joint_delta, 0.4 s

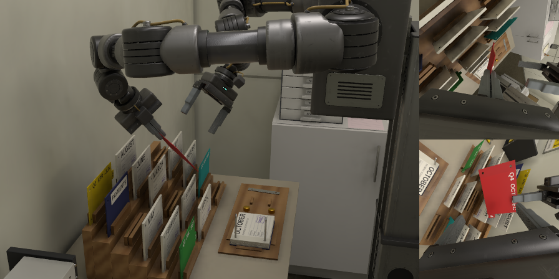R joints 86 29 -105 135 -48 -44 -142, 434 -49 319, 41 51 -76, 50 57 65, 110. L joints 87 13 -100 68 -68 38 101, 522 38 304, -41 -45 -79, -60 -52 61, 1. Torso joints 933. Base. Camera 101 1290 830, 21 -90 -38, -98 -22 0

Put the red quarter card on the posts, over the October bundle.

R430487526434567493360500 L446505566479518510588499 B500500500
